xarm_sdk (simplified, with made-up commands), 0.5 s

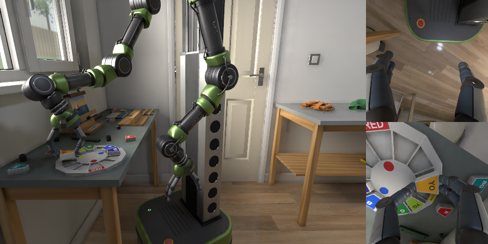R 511 68 797, 9 4 -100, 100 1 9, 42, tips 0 -29 145, 12 30 146, -12 30 146. L 111 219 578, 0 0 -100, -100 5 0, 126, tips 0 75 145, 12 -74 147, -12 -74 147. Base. Camera 477 864 1089, -47 -84 -26, -87 49 -1
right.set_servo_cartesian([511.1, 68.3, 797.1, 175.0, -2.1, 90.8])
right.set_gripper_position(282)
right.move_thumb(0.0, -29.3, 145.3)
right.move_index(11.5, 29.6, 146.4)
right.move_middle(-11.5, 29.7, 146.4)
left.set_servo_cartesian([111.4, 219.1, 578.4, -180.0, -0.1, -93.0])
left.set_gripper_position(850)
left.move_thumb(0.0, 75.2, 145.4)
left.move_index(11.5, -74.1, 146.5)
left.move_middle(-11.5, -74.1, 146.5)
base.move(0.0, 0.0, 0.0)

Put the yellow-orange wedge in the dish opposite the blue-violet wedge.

right.set_servo_cartesian([510.7, 68.1, 795.8, 176.3, -1.6, 90.7])
right.set_gripper_position(183)
right.move_thumb(0.0, -20.0, 142.9)
right.move_index(11.5, 23.0, 145.1)
right.move_middle(-11.5, 23.0, 145.1)
base.move(-0.2, 0.0, 0.0)
